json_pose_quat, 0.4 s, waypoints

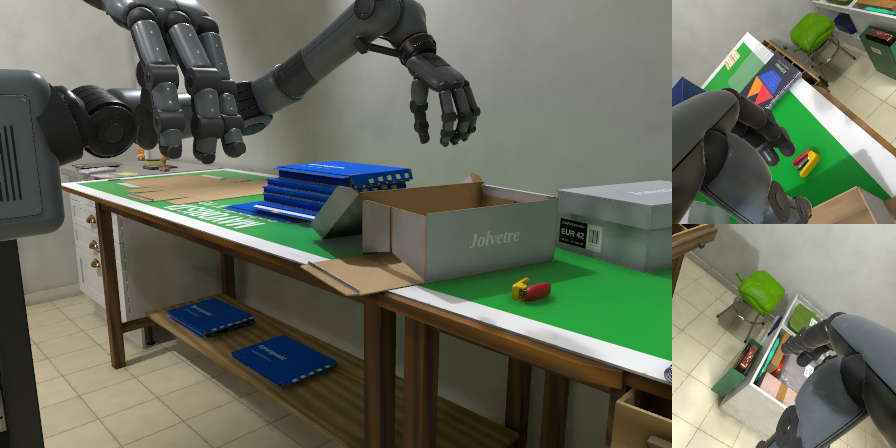R 622 94 1137, 0 0 -100, 100 0 0, 96, tips 17 -13 122, 29 106 124, 6 107 125, -18 107 121. L 446 634 1112, 0 8 -100, -99 14 1, 40, tips 17 -17 124, 26 -73 125, 6 -75 125, -15 -75 121. Camera 1017 -96 1157, -73 65 -21, 66 75 -1
{"right": {"position": [0.622, 0.094, 1.137], "rotation": [0.000, 0.707, 0.707, 0.000], "gripper": 0.096, "thumb": [0.017, -0.013, 0.122], "index": [0.029, 0.106, 0.124], "middle": [0.006, 0.107, 0.125], "ring": [-0.018, 0.107, 0.121]}, "left": {"position": [0.446, 0.634, 1.112], "rotation": [0.025, -0.655, 0.755, 0.029], "gripper": 0.040, "thumb": [0.017, -0.017, 0.124], "index": [0.026, -0.073, 0.125], "middle": [0.006, -0.075, 0.125], "ring": [-0.015, -0.075, 0.121]}}

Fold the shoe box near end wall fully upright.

{"left": {"position": [0.468, 0.695, 1.054], "rotation": [0.042, -0.629, 0.776, 0.037], "gripper": 0.025, "thumb": [0.017, -0.031, 0.121], "index": [0.026, -0.066, 0.123], "middle": [0.006, -0.069, 0.123], "ring": [-0.015, -0.073, 0.121]}}
